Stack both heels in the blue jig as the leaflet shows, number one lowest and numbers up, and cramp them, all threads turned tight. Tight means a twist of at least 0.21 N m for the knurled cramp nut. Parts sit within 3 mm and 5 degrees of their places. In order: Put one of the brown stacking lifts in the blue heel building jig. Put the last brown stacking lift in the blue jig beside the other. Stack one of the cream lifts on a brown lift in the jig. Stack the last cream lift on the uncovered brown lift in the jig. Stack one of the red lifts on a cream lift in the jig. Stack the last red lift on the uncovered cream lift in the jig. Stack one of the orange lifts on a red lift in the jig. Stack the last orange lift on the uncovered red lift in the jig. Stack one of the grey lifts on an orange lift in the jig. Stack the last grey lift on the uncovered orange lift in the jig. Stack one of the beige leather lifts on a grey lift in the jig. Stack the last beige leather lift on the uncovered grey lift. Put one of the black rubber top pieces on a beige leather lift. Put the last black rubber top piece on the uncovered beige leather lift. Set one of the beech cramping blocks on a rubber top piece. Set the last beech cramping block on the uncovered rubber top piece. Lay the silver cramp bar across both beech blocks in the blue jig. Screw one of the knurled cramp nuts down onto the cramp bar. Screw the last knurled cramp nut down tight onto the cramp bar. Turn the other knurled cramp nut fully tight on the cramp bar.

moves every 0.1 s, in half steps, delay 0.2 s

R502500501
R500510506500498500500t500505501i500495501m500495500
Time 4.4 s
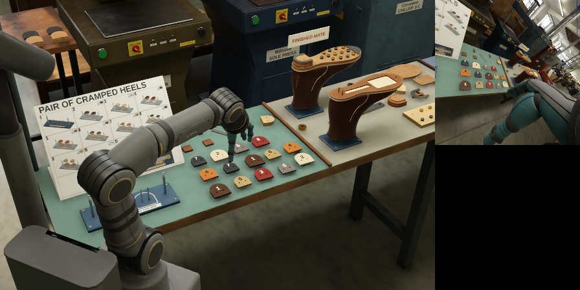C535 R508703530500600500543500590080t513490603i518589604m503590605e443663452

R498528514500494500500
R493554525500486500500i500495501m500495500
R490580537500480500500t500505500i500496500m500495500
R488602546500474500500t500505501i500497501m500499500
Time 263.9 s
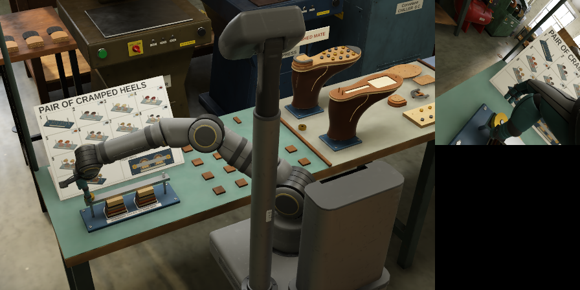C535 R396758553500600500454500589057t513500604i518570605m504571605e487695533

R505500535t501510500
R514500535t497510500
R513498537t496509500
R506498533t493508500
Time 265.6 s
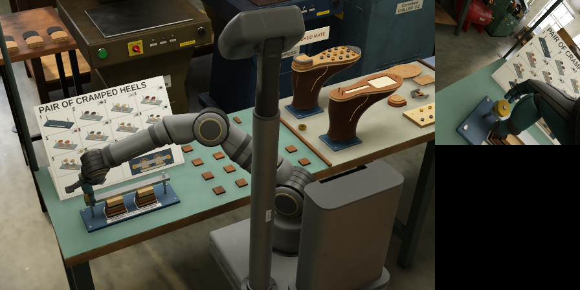C535 R402759549500600500455500589049t513509604i518570605m504571605e491689533

R530454520500504500500t500502500i500498500m500499500
R558460540500508500500t500508500i500495500m500497500
R586474560500512500500t500498500i500501500m500498500
R603486573500514500500i500501500
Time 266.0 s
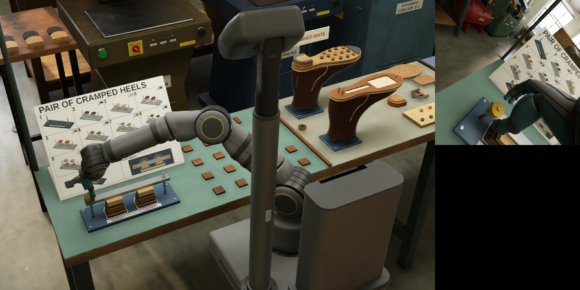C535 R404753551500600500456500590043t513513604i518567605m504569605e496684534

R610494577500514500500
R612496577499514498500
R612498577499516498500
R612500579501516498500
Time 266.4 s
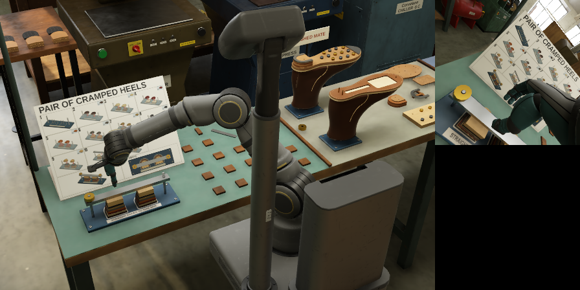C535 R422751563499600500463499593043t513512604i518568605m504568605e509673536

R612500579500516500500
R612498577500514500500
R612498577501514498500
R612498577501516498500
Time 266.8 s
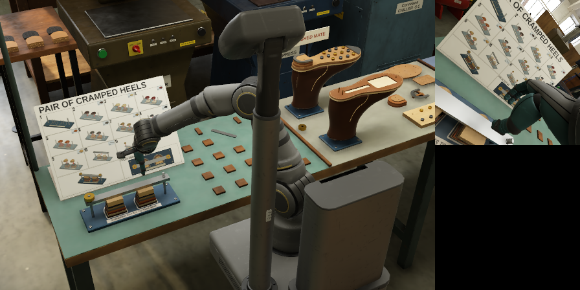C535 R442751577499600500472500596044t513511604i518568605m504568605e521667533

R612500579499516498500
R612500579498516499500
R612500579500514500500
R612500577500514500500
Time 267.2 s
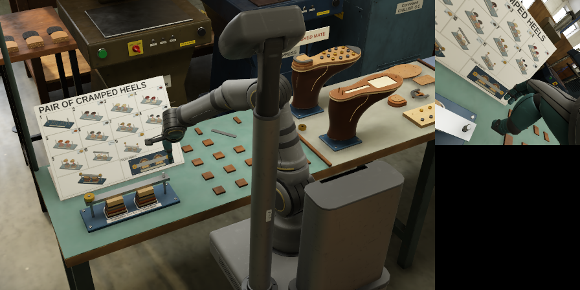C535 R462750591500600500481500598044t513511604i518568605m504568605e529664530

R612498577500516500500
R612498577500516500500
R612498577501516498500
R612500577501514498500
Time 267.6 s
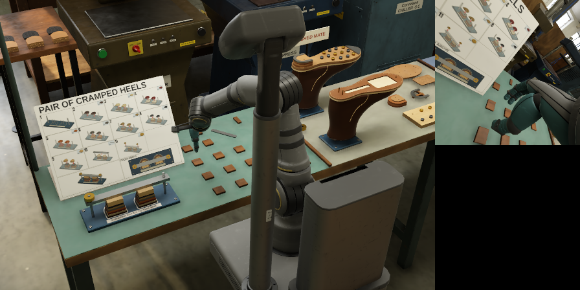C535 R481750605499600500490500599044t513511604i518568605m504568605e533663530

R612500579500514500500
R612500579500516500500e523508531
R612498579500516500500
R612500577500516500500
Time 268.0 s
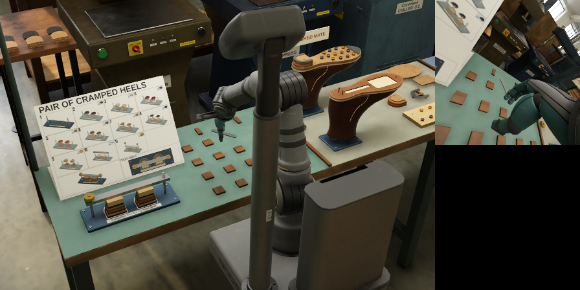C535 R501750619500600500499500600044t513511604i518568605m504568605e536664534

R610500577502514501500
R610500577502514499500
R612500577501514498500
R612500577500516500500
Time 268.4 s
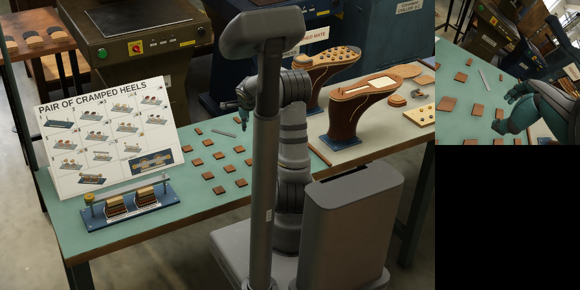C535 R521750632499600500508500600044t513511604i518568605m504568605e541666541

R612500577500516500500
R610500577502516501500
R610500577502514499500
R610504577502514499500
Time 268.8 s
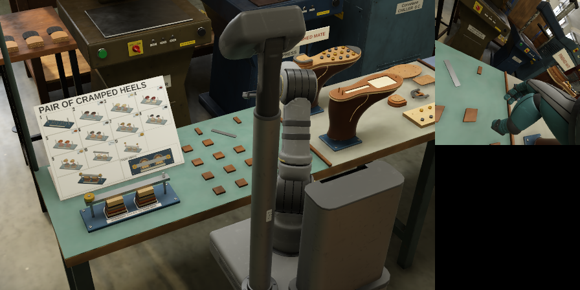C535 R541751646500600499518501598044t513511604i518568605m504568605e547672550

R607520574500514500500e547560558
R600542570500514500500e544570559
R578570556502510501500e535572555
R556588540502508499500e521568547
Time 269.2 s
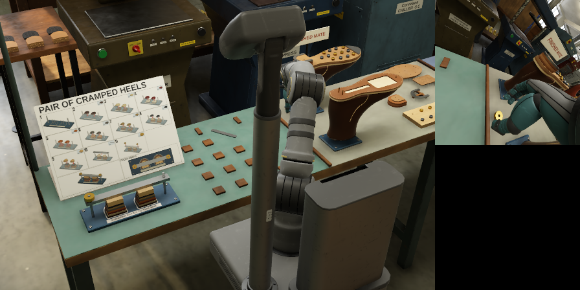C535 R560752660500600499526501596044t513511604i518568605m504568605e555682561

R531586523
R515570512
R505546505
R500528500
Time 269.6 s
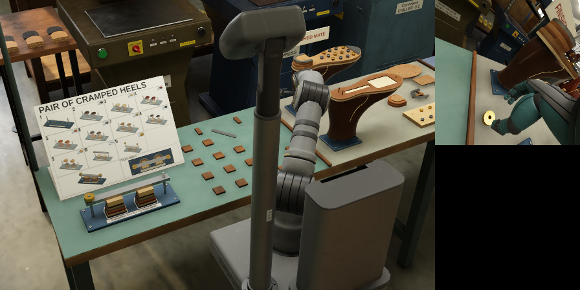C535 R570767666500600499531501595044t513511604i518568605m504568605e558693568

R500514500
hold
hold
hold
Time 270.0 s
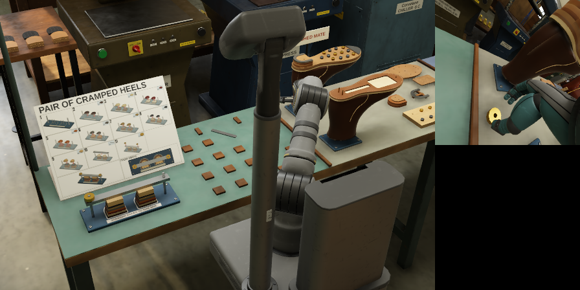C535 R571772667500600500531500595044t513511604i518568605m504568605e558694569

R498498499
hold
R499504496t500502500i500499500m500499500
R501518490500502500500t500508500i500495500m500497500
R501530490t500502500i500498500m500499500
R500536492t500508499i500494499m500497499
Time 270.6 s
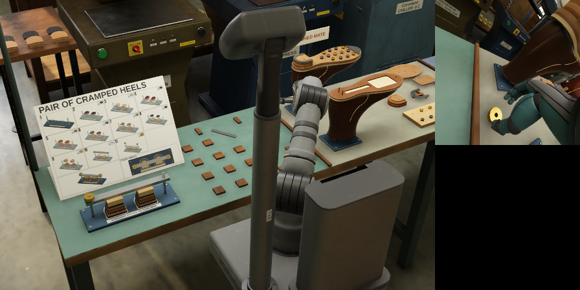C535 R571773666500600500531500595041t513513604i518567605m504567605e558694569

R501532496t500497500i500501500m499500500
hold
hold
hold
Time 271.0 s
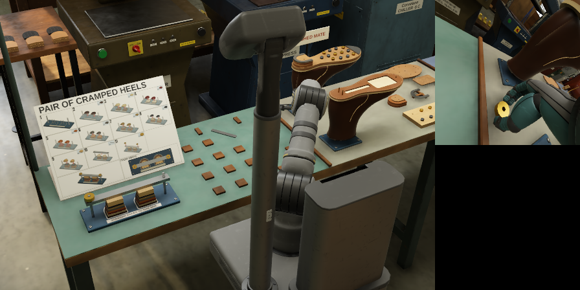C535 R571778665500600500532500595037t513515604i518565605m503565605e558696570

R500500500m501500500
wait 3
R498500499
hold
R498500499
hold
hold
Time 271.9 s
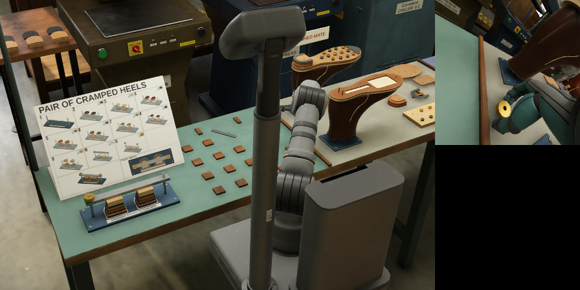C535 R571779665500600500532500595040t513513604i518566605m504565605e557696570

Rt500506500i500495500m500494500
R500502500t500511500i500489500m500490500
Rt500505500i500497500m500499500
Rt500500501i500499500m500499500
Rt500499500i500499500m500499500
R498498499t500506499i500494499m500496499
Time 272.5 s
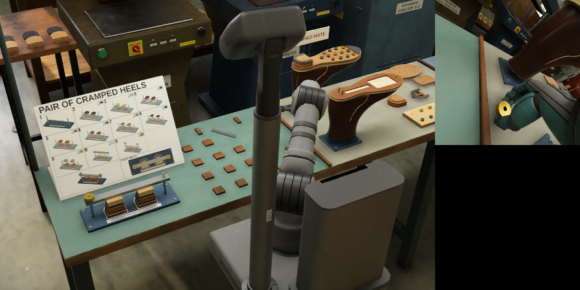C535 R571779665500600500532500595027t513520604i518559605m504560605e557696570

R498492499t501513497i500490498m500494499
R498482499t501516495i500489497m500494498
R498460499
R497438497500498500500t502515496i499489497m500495498
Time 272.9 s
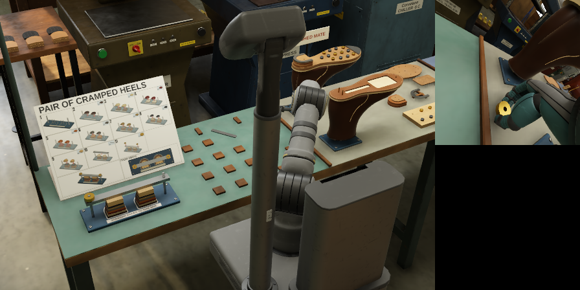C535 R571778665500600500532500595023t513521604i518557605m504557605e557695570

R491412494
R483394487499496502500m500495499
R467386475500494500500
R452392463500490500500
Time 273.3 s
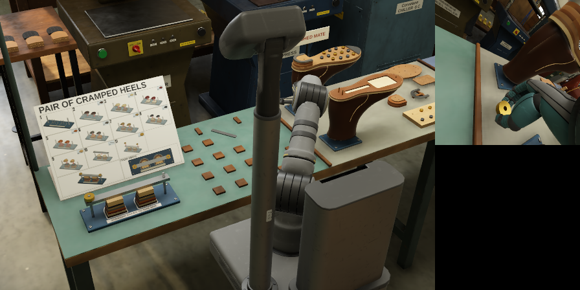C535 R570767664500600500531500595022t512522604i518557605m504556604e557688565

R431416447500488500500
R415442436498484499500
R403470427498482501500
R398486423498480501500
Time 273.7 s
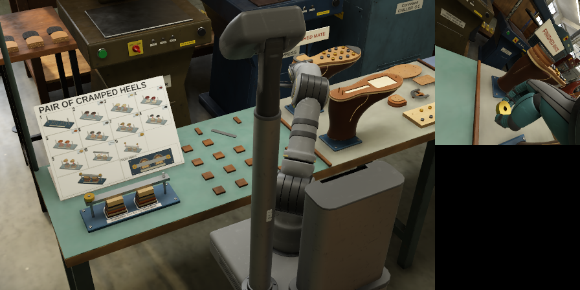C535 R560749657500600501525499597022t513522604i518557605m504556605e553676555

R397496421498480501500
R395500421500480500500
R395500421500480500500
R395500421498480499500
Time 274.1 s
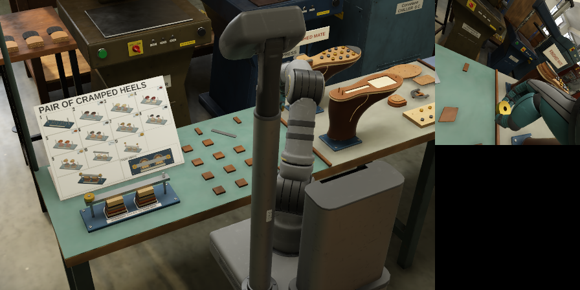C535 R543747643500600500513500599022t513522604i518557605m504556605e547668544

R396500423498480501500
R396502423498480501500
R398500423500480500500
R397500421500480500500
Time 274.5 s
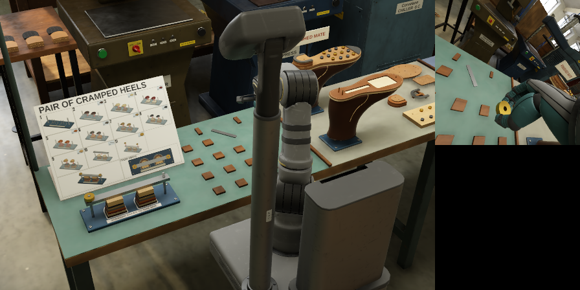C535 R524747629500600500501500600022t513522604i518557605m504556605e542664534

R399500422498480499500t501512497i500491498m500496499
R399500422498480501500t501514496i500490497
R398500423498480501500i499489497m500495498
R396500423500480500500i499489497
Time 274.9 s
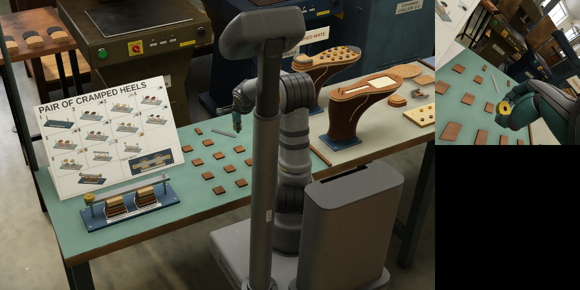C535 R506747615500600500489500599022t513522604i518557605m503556605e539662525

R396500423500480500500t502515496
R397500421500480500500
R398500423498480501500
R398500423498480501500
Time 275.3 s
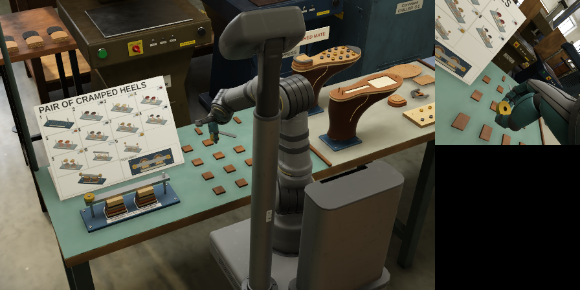C535 R487747601500600501476500597021t512522604i518557605m503556605e537661521

R398500423498480499500
R398500423500480500500
R403504427500480500500
R412508433499482502500e481506534
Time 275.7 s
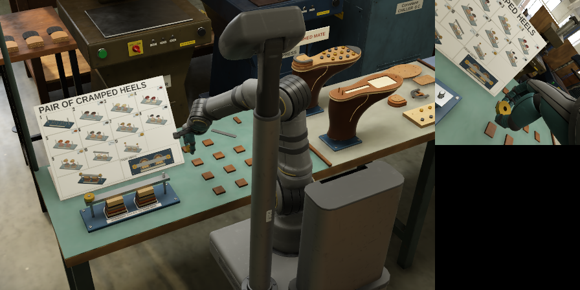C535 R469747587501600500465500594021t512522604i518557605m503556605e534662522

R436518452499488502500
R460524471499492502500
R481524487
R493518496t501510498i499492498m501498499
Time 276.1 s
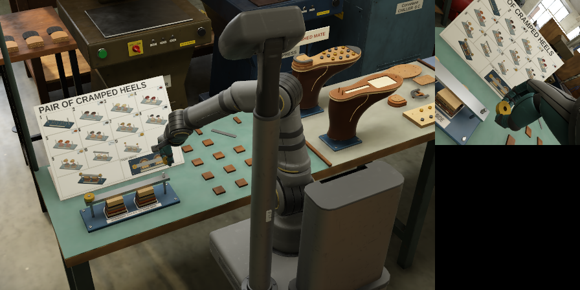C535 R454749576500600500456500590021t512522604i518557605m503556605e531663528

R500510500
hold
hold
hold
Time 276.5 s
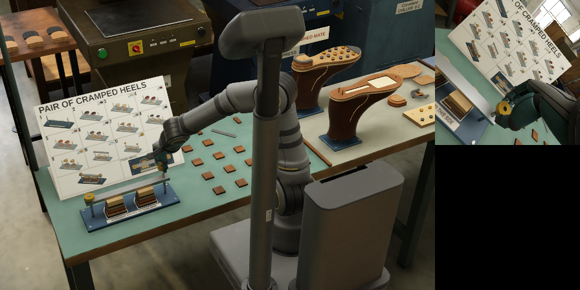C535 R452752575500600500455500589022t512521604i517557605m504556605e530664530

hold
hold
hold
R503498503
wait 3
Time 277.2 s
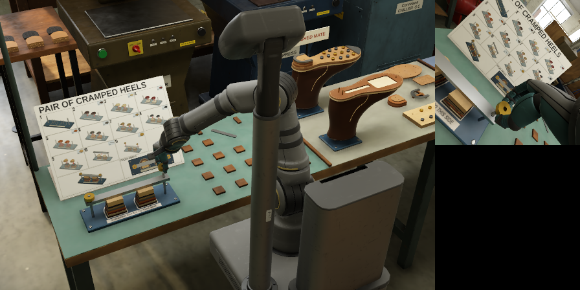C535 R453752575500600500455500589022t512521604i517557605m504556605e530664530

R500508500
R501514498
R501520498
R500518500
R502512501
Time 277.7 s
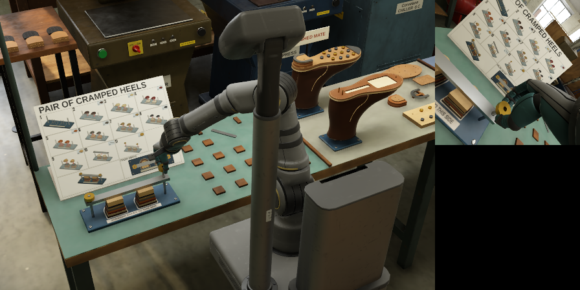C535 R453754575500600500455500589022t512521604i517557605m504556605e529664531

hold
Rt502512497m500497499
Rt502514496i500490497m500496499
Rt502515496i500489497
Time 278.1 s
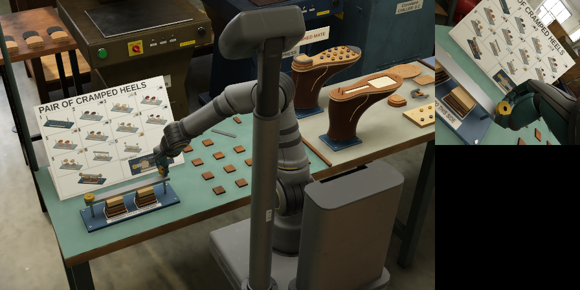C535 R453755574500600500455500589022t512522604i517557605m504556604e529664531

R501504502t501511497i500492498m500497499
R501510502t500503500i500497500m500499500
R502514501t500499500i499500500m500501500
R500512500t500498500i499501500
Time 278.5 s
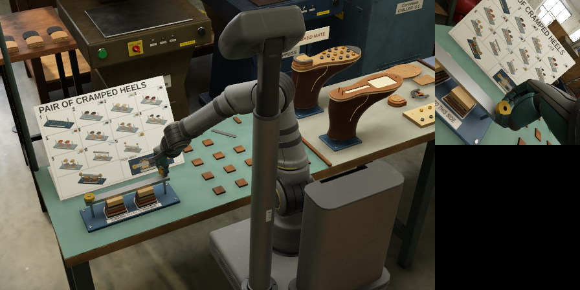C535 R453756575500600500455500589022t513522604i518557605m504556605e528665532

Rm500501500
hold
hold
R502498507t500498500i500502500m500502500
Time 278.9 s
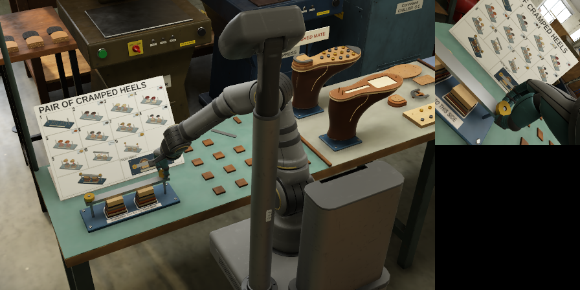C535 R453758574500600500455500589026t512520604i517559605m504558605e528665533

R500498515t500492500i500509500m500509500
R496496522t500489500i501513500m500514500
R491496527i501509500m500510500
R482498520t500494500
R476498512
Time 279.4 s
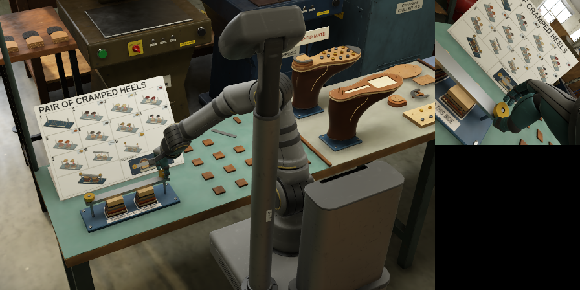C535 R452758577500600500455500589044t512512604i517569606m503568605e527666534

R473500509
R473500516t503505500
R481500526t503508501
R491500535t502510500
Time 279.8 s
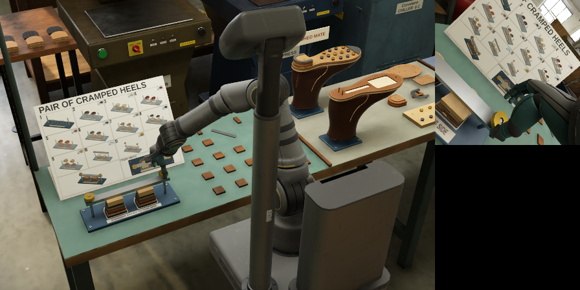C535 R448758579500600500455500589057t511501604i518570606m503570605e525668538

R505498536t498512500
R518498534t495513500
R529500524
R536502514t491505500
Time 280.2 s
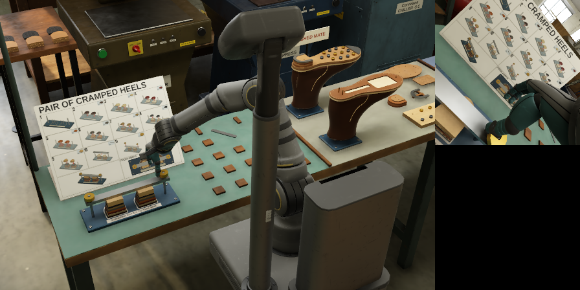C535 R446757583500600500455500589051t522506604i518570606m503571605e524669540

R534502497t490499500
R531502485t491496500
R523502477t492493500
R512500472t496491500
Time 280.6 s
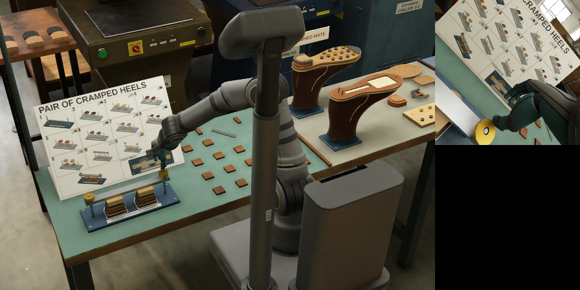C535 R451758585500600500455500589040t513518604i518570606m503571605e527667538

R497498472t502494500
R486498476t505495500
R477500484t506497501
R471500492t507498501
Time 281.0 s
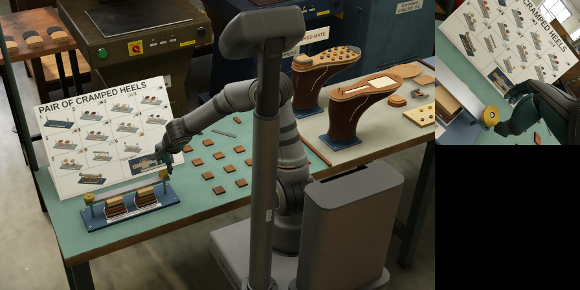C535 R453758580500600500455500589048t508509604i518570606m503571605e527666535

R468500504t508501501
R471500515t508504501
R481500526t507508500e490514528
R491500533t504510500e498512524
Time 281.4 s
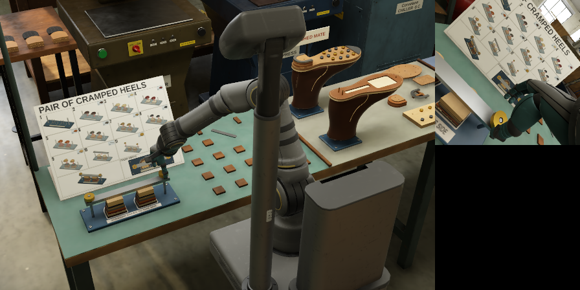C535 R448758579500600500454500589057t512500604i518570606m503571605e524668538

R505500535t500511500
R517500531t497510500
R529500524t495508500
R535500515t490505500
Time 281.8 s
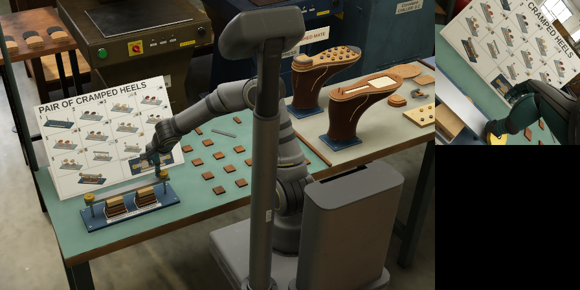C535 R446758583500600500455500589051t523507604i518570606m503571605e524669541

R535500501t489500500
R530502487t489495501
R523502477t491491501
R512502472t494489501
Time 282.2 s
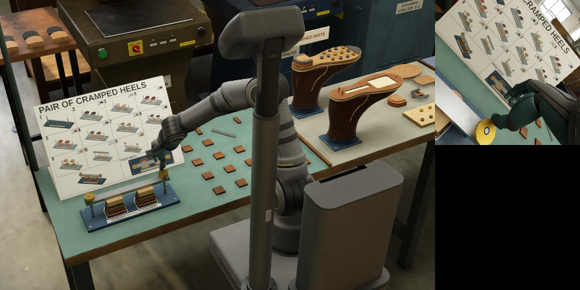C535 R451758585500600500455500589039t516519604i518570606m503571605e527667538

R497500470t497488500
R486500474t500491500
R477500484t502494500
R473500493t504497500
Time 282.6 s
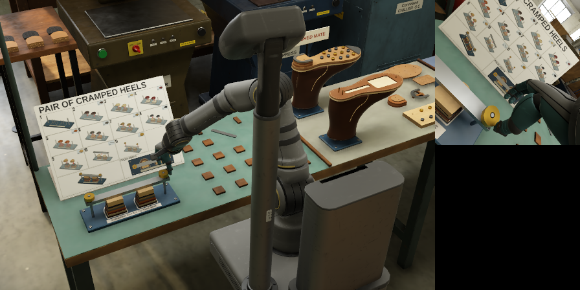C535 R453758580500600500455500589049t506508604i518570606m503571605e527666536

R472500505t505500500
R475500516t506503500
R481500526t507506501
R491500535t504509500
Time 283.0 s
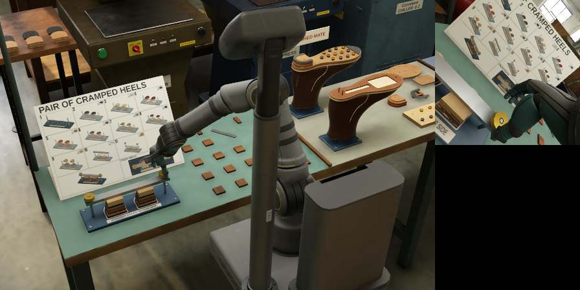C535 R448758579500600500454500589058t509500604i518570606m503571605e525668538

R505500536t501511500
R518500534t497512500
R528500526t494511500
R537500518t492509500
